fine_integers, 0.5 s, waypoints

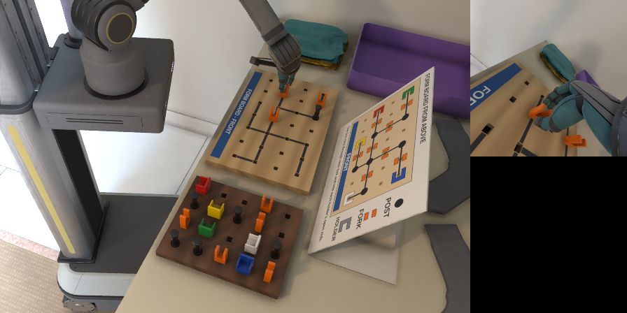R 490 164 822, 1 0 -100, 43 90 1, 26, tips 13 20 105, 18 59 105, 4 59 105. Base. Camera 304 -762 1573, 4 65 -76, 100 0 6
49041,16449,82203,6879,30536,61,2595,1280,2020,10460,1776,5856,10518,368,5893,10513,0,0,0

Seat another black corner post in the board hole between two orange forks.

43545,7054,86231,9637,29838,26,2714,1287,1969,10459,1774,5937,10517,370,5966,10512,-10,-3,-1
